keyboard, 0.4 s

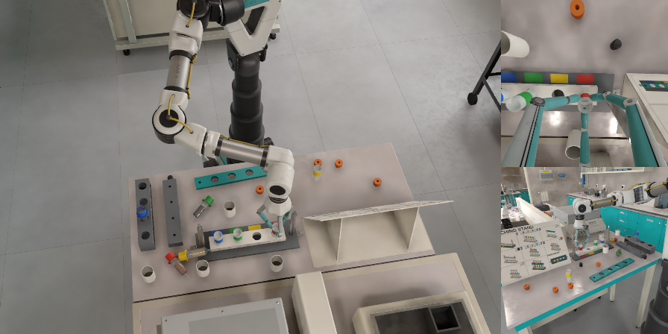R 98 1554 797, 1 100 -2, 95 -2 -32, 23, tips 0 -15 199, 15 10 199, -17 10 200. Base. Camera 1624, 1 83 56, 100 -1 0

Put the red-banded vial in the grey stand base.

> z6 thumb 0 -16 4 index 18 11 6 middle -20 13 6
